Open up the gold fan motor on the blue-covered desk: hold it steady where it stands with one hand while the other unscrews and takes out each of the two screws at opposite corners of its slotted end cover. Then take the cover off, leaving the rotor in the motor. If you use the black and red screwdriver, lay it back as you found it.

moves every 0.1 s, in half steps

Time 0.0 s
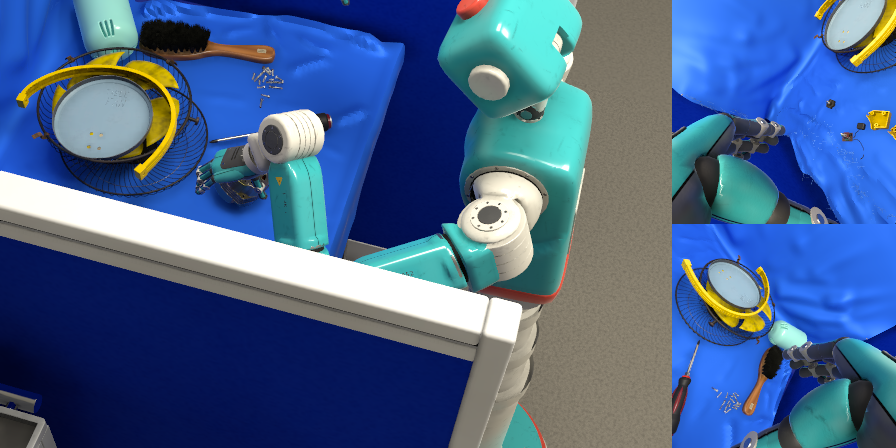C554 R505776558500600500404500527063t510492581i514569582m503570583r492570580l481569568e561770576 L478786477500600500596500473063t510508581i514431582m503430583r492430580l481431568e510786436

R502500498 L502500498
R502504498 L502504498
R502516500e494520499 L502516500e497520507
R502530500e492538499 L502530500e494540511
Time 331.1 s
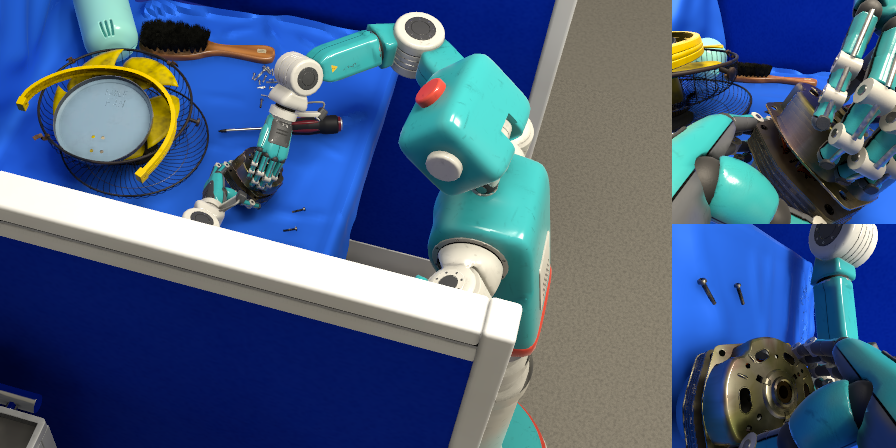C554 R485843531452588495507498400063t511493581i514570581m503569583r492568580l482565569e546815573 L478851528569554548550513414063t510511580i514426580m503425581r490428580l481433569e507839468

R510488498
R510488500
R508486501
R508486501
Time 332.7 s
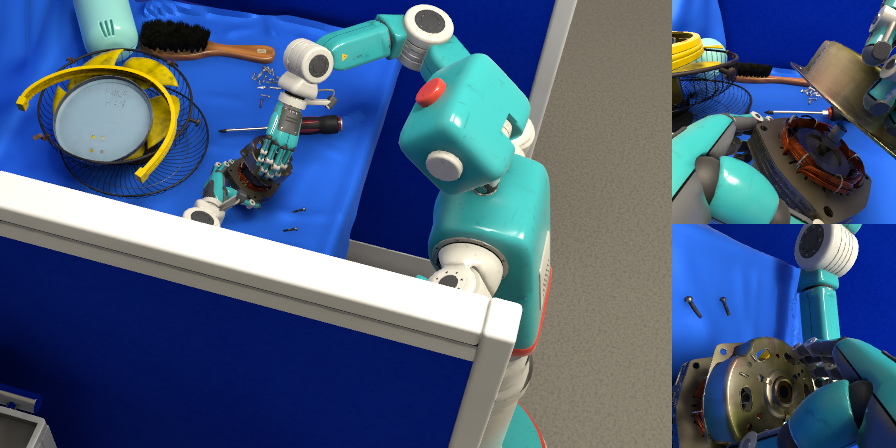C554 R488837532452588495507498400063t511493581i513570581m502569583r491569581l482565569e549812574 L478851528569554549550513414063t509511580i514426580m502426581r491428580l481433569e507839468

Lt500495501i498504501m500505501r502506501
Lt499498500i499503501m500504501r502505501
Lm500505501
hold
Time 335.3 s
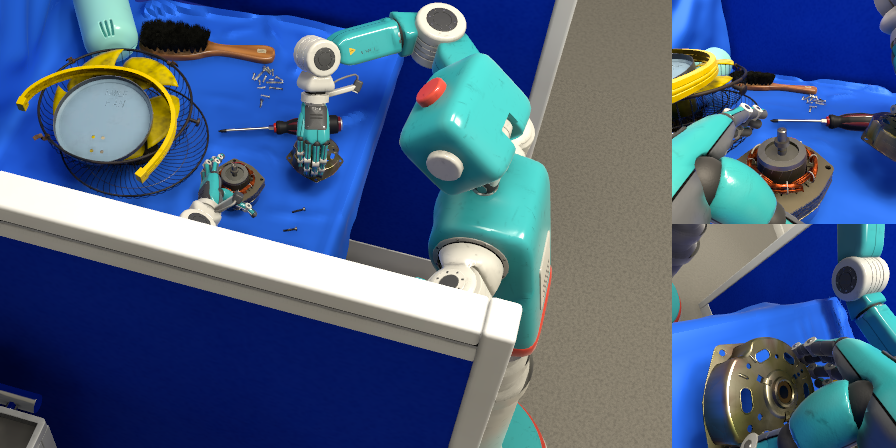C554 R507848542494600500507500400063t510493581i513570581m503569583r492569581l482565569e555814577 L477843521569554549550514414063t510525570i514412570m503412571r492412568l480417555e506839463

R509536503502500486500 L507462448
R504532499502500487500 L509462448e493498461
R502524500503500491500e485502492 L511466447e495496460
R502512498 L510472452
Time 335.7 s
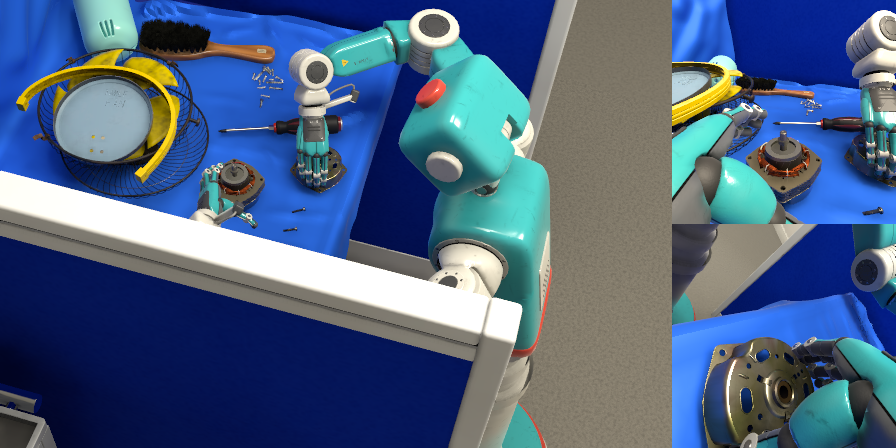C554 R508855543503600501507501400063t510493581i513570581m503569583r492569581l482565569e553816576 L478836511569554549550514414063t510525570i514412570m503412571r492412568l480417554e505839454

L509478460
R504500497 L508488478
L505494491
L504498497
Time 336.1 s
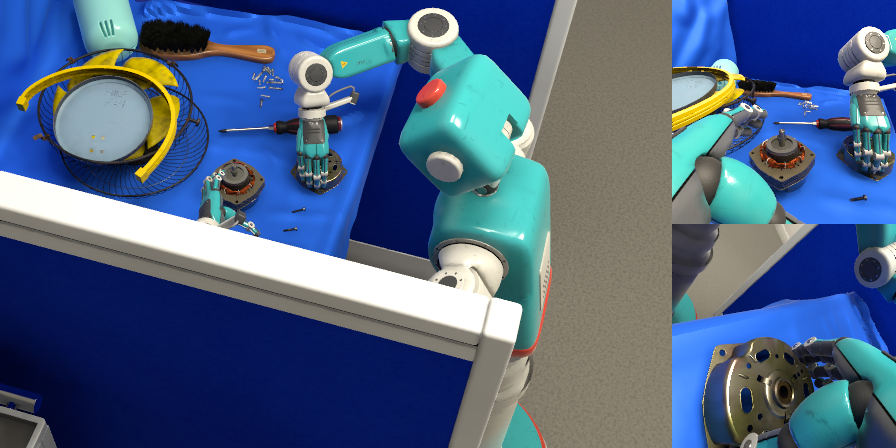C554 R508856543503600502507501400063t510493581i513570581m503569583r492569581l482565569e553816576 L479833506569554549550514414063t510525570i514412570m503412571r492412568l480417554e505839450

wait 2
R502500500t499519501
R502504500
R502506498
R502504498
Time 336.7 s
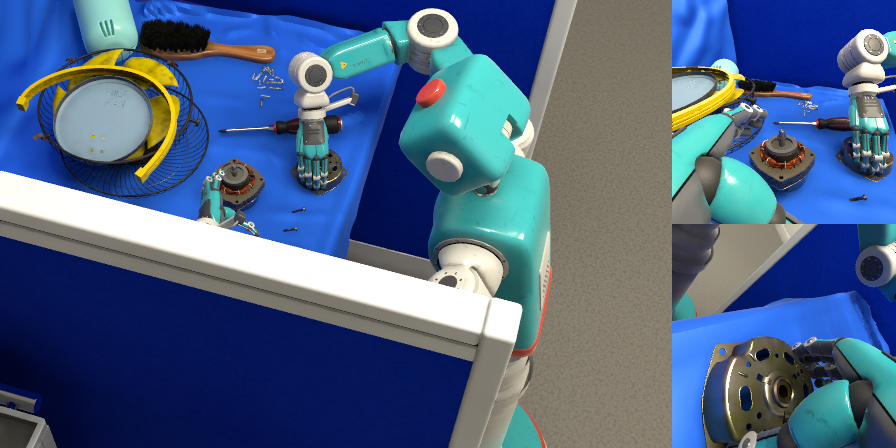C554 R508856543503600502507501400063t511493581i513570581m503569583r492569581l482565569e552816576 L479833506569554549550514414063t510525570i514412570m503412571r492412568l480417554e505839450

R502504498
R502504498
R502498498
Rt496520501r501492501
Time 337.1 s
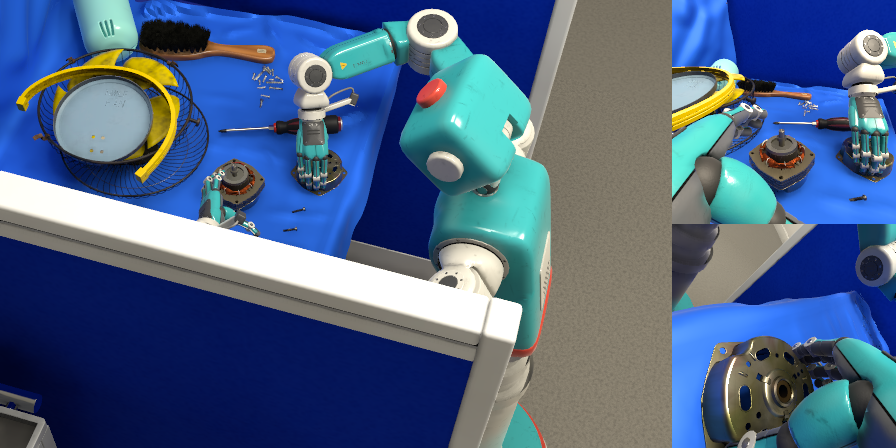C554 R508857543503600501507501400063t512493581i513570581m503569583r492568581l482565569e552816576 L479833506569554549550514414063t510525570i514412570m503412571r492412568l480417554e505839450

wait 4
Rt495520500
hold
hold
hold
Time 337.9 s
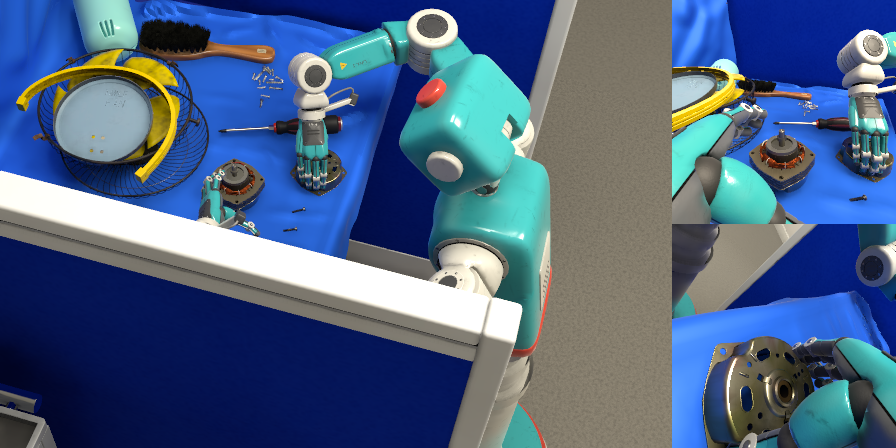C554 R508857543503600501507501400063t511494581i513570581m503569583r492569581l482565569e552816576 L479833506569554549550514414063t510525570i514412570m503412571r492412568l480417554e506839450

hold
hold
hold
hold
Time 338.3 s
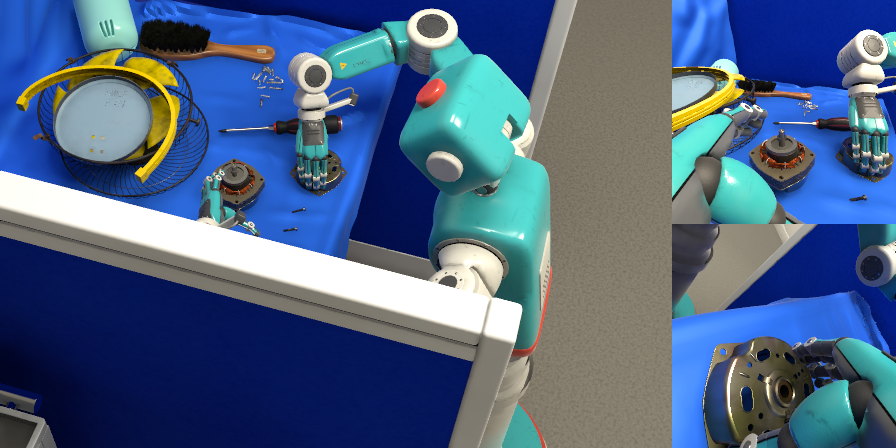C554 R508857543503600501507501400063t510494581i513570581m503569583r491569581l482565569e552816576 L479833506569554549550514414063t510525570i514412570m503412571r492412568l480417554e506839450

Rt497510501i501495501m500489500r501495501 L494506515498498502500t500496504i500506504m500505504r500505504l501504505
Rt500501500i500499500m500499500r500499500 L486514535494494503500
Rt500498500i500502499m500502499r500502499l500502499 L482520548490492504500i500505504m500505504r500505504
Rt500496499i500504498m500503498r500504498l500503498 L480524552491490506500t500498502r500503502
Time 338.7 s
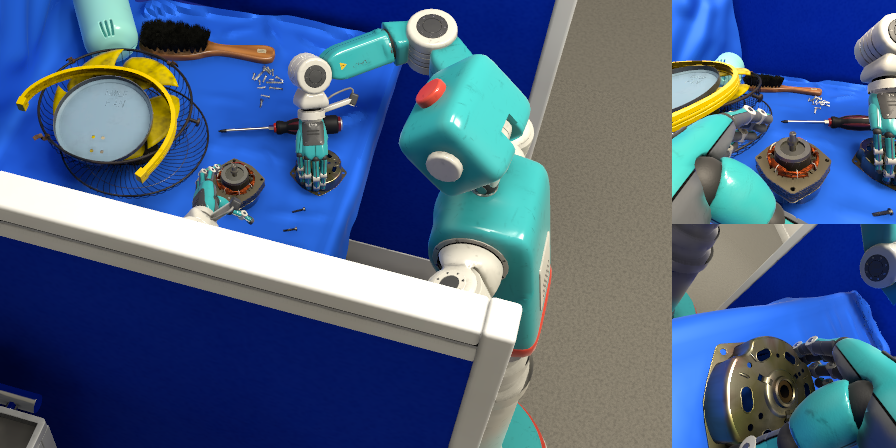C554 R508857543503600502507501400063t511492581i513572580m503571583r491570580l481565569e552816576 L476836512567557549552511416063t510521574i514418574m503417575r492416572l481421559e505837455

Rt500493497i500510494m500509494r500506497l500508494 L482528552489486506500t500499500i500499500m500501500
R504496497t501488493i501514491m499511493r500508495l500508494 L486530547487486506500t500497501i500503501m500502501r500501501
R504482497t498492495i501509494m499508495r500507495l500507495 L491530540487486506500t500500499i500501500m499500500
R502462500t499496497i500501500m499502499l500505496 L498532535487484508500t500499500i500502501m500501500
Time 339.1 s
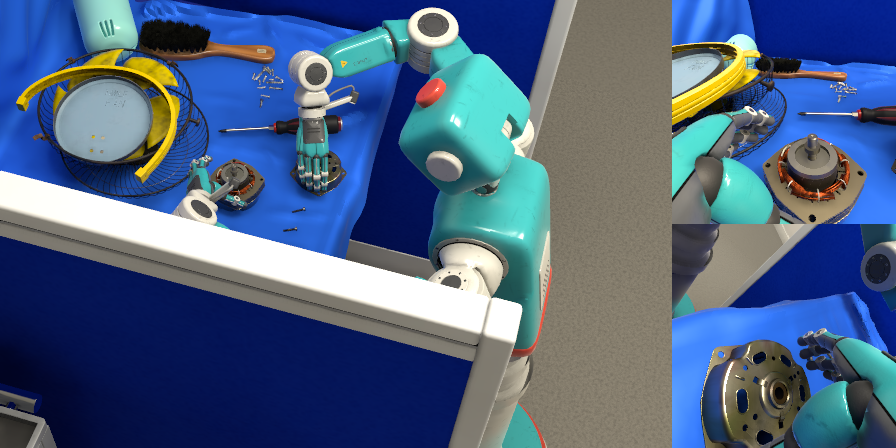C554 R508854543503600502507501400063t510481575i514584572m503581576r491579575l481575563e553816576 L471843524558565549561505421063t510520574i514420575m503419576r492418573l481421559e504835463

R504442501i500495504 L505530528487484508500t500497502i500502501m500501500
R507426505t500501500l500502498 L512530520487486506500
R513416514 L515528516489488506500t500497502i500502501
R521414527 L516524513491488506500t500498501m500501501
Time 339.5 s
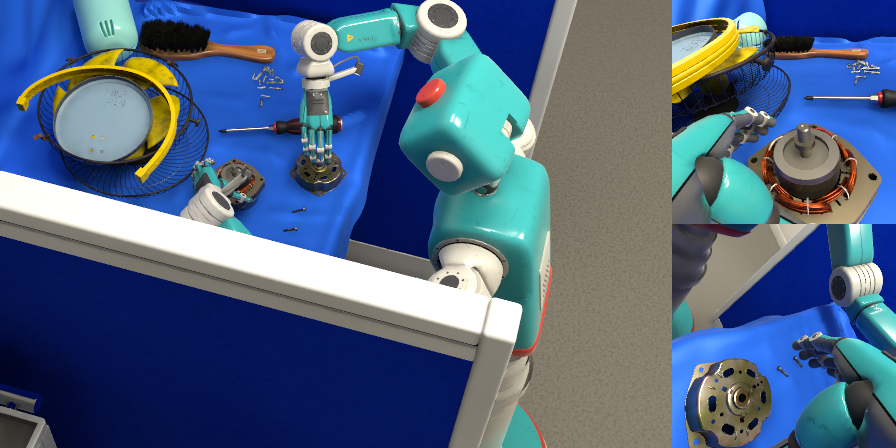C554 R509838546503600502507501400063t510482575i514579576m502580577r491580574l481577561e554811576 L473850529550572548568502427063t510516576i514422576m503420576r492418573l481421559e506838464

R526424536 L516520509492490503500t500503498i500497499m500499500
R527438538 L514514508494492503500
R518464523 L509506503496496503500
L504502499
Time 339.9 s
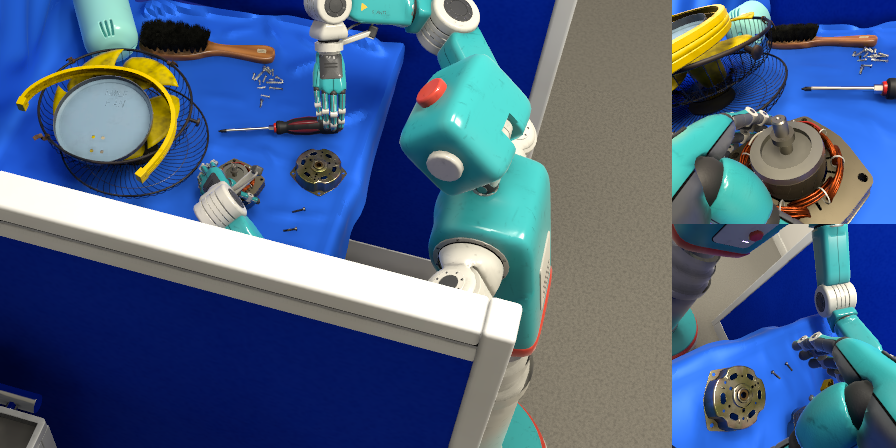C554 R514828552503600501507501400063t510482575i514579576m502580577r491580574l481577560e558807577 L474853531546575548572500430063t510519574i514419575m503419576r492418573l481421559e507841463

hold
L504498497
Lt500501500
hold
L502500498t499500500
Lt500499500
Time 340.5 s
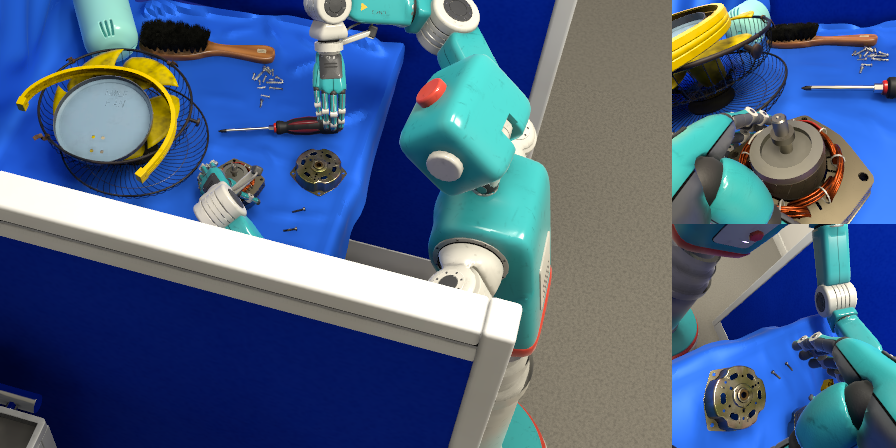C554 R513828552503600502507501400063t510482575i514579576m502580577r491580574l481577560e558807577 L474853531546575548572500430063t510520574i514419575m503419576r492418573l481421559e507841463

L502500498
hold
Lt500501500
hold
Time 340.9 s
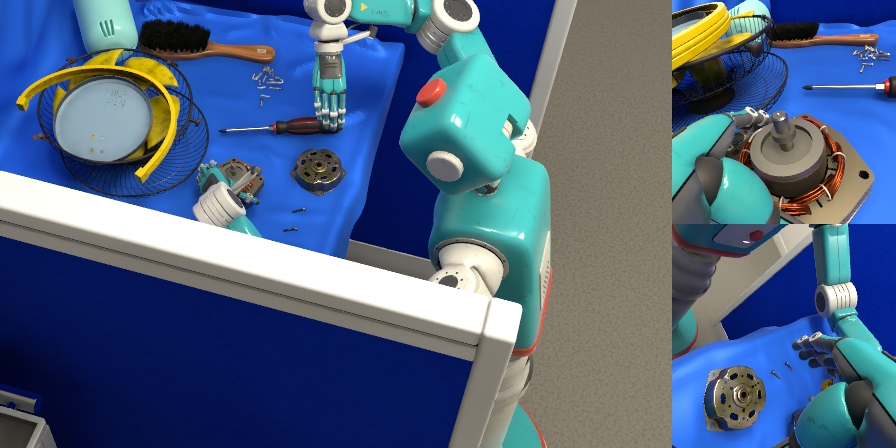C554 R513828552503600502507501400063t510482575i514579576m502580577r491580574l481577560e558807577 L474853531546575548572500430063t510520574i514419575m503419576r492418573l481421559e507841464

L506496497t499501500
L508490499t499499500
R504498497 L510488498498500500500t500495503i500506504m500505503r500505503l501504504
hold
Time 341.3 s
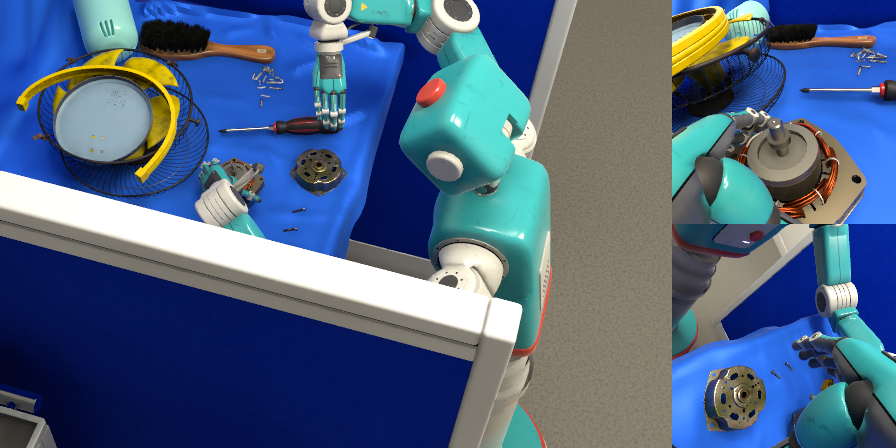C554 R514828552503600502507501400063t510482575i514579576m502580577r491580574l481577560e558807577 L475852531546575547572500430063t510518576i514421577m503421577r492420575l481422561e507840463

L504498497500500500500t500497502i500507504m500505503r500505503l501500500
Lt500498501i500507504m500504503r500505503l500498498
L504498497t500498501i500506503m500504503r500504503
Lt500498501m500504502r500504503
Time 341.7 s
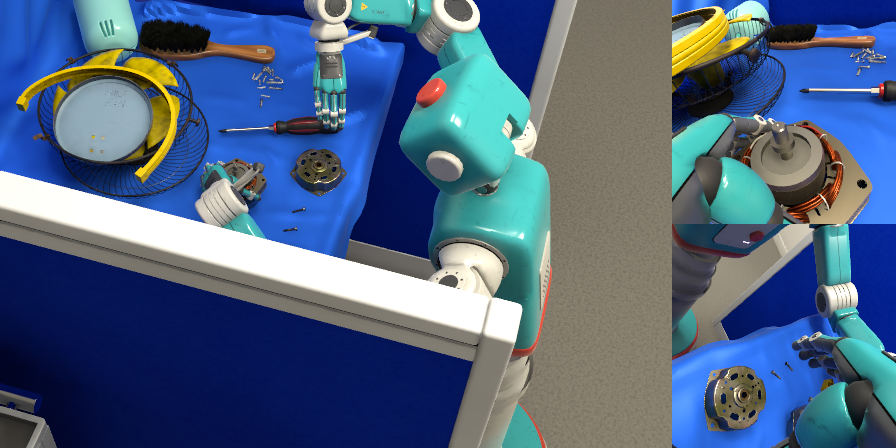C554 R514828552503600502507501400063t510482575i514579576m502580577r491580574l481577560e558807577 L475852531547575547572500430063t510514578i514428581m503426581r492426578l481422560e507840464

Lt500497502i500501500m500505502r500505502
Lt500496502m500505501r500506501
Lt500501499r500504501
Lt500496501i500502501m500501500r500499500
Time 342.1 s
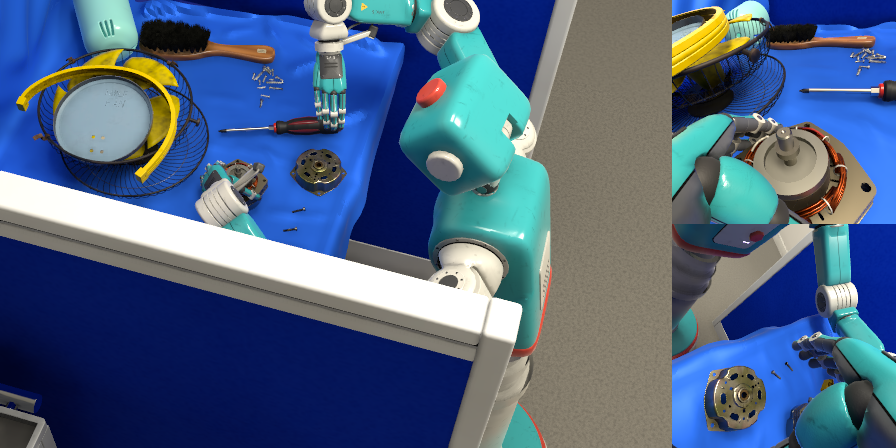C554 R514828552503600502507501400063t510482575i514579576m502580577r491580574l481577560e558807577 L475852531546575547572500430063t510515578i514428581m503430582r492429579l481422560e507840463

Lt499486504i500508503m500502501r500499500l500501501
Lt500476505i499513503m500505501r500502501
Lt500476504i499513503m500508501r501505501
Lt500475503i499515503m500510501l500501501
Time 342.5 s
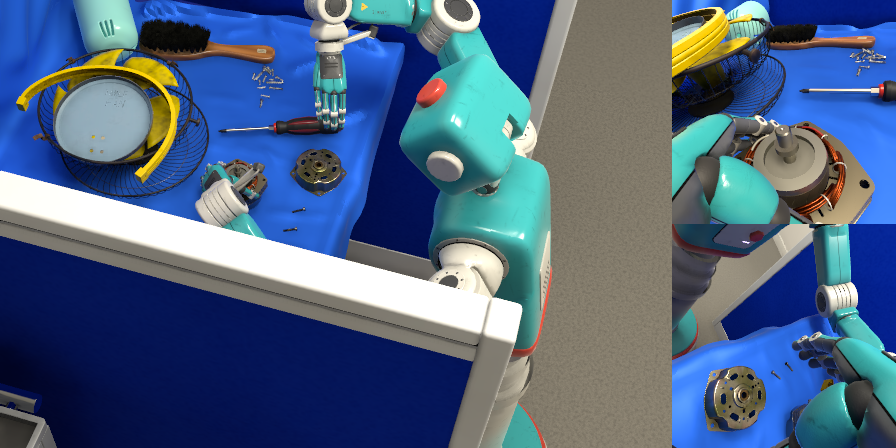C554 R514828552503600502507501400063t510482575i514579576m502580577r491580574l481577560e558807577 L475852531546575547572500430063t510511579i514430582m503429582r492428579l481422561e507840463

Lr501506501
Lt499476503r500505501l500501501
Ll500501501
L504498497
L504494497501500504500
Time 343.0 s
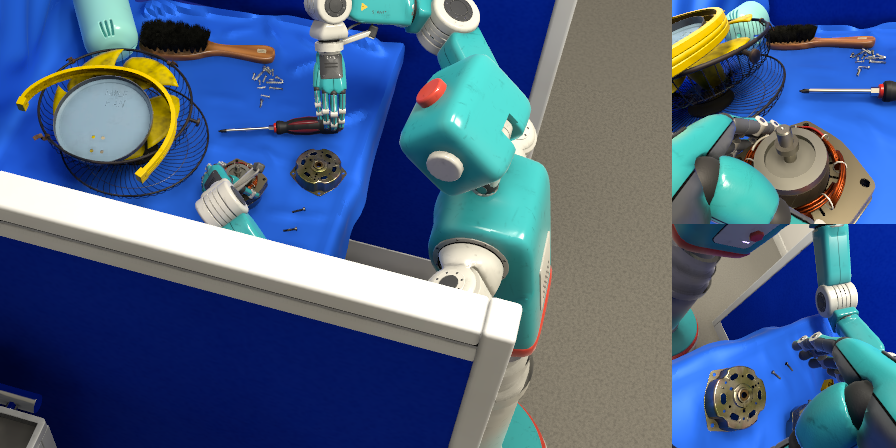C554 R514828552503600502507501400063t510482575i514579576m502580577r491580574l481577560e558807577 L475852531546575547572500430063t511511580i514430582m503429582r491429579l481424562e507840463

L506492499500502512500
L508490499499504520500
L510488498500504526500
L510490498499504531500t498479501m501513501r501506501
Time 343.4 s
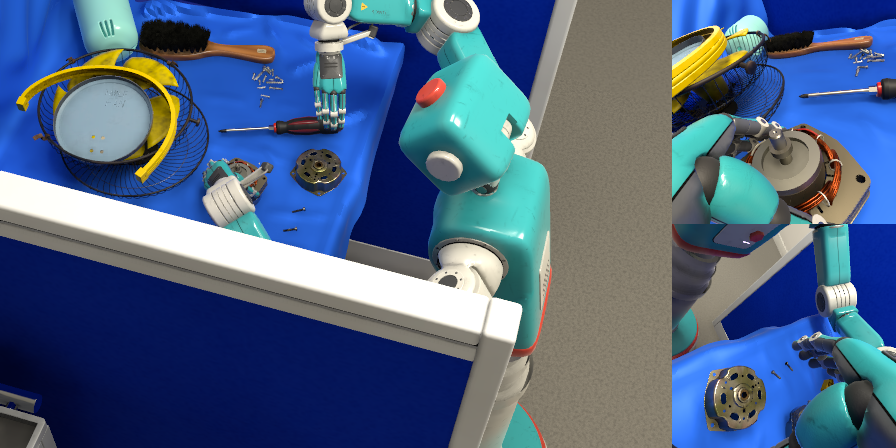C554 R514828552503600502507501400063t510482575i514579576m502580577r491580574l481577560e558807577 L476851531537581546570509429063t510509581i514433583m502428582r491430580l481424562e507841462

L510490500499504533500
L510488500499506533500
L510488498501506530500
L510490498500504526500i499511502m502514501
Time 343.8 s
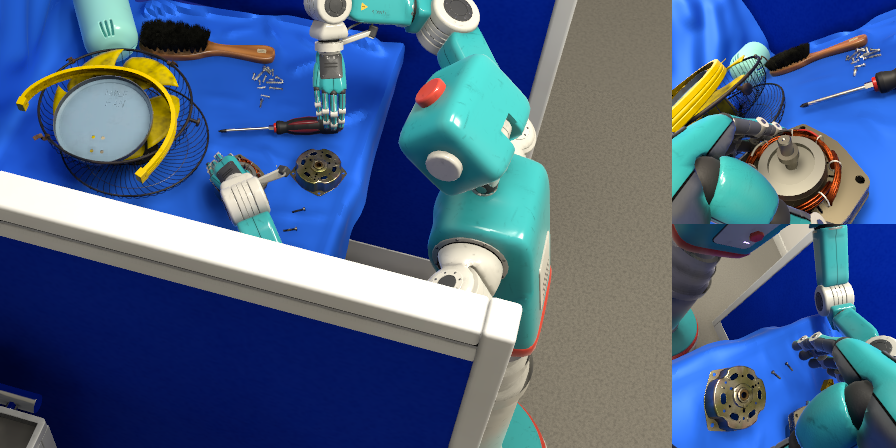C554 R514828552503600502507501400063t510482575i514579576m502580577r491580574l481577560e558807577 L477849532519587545563524426063t509508581i514434583m502428582r491430580l481424562e507843460

L508486499500502522500
L506488499499502516500
L504492497500502510500
Lt502474502i500512500m500514500
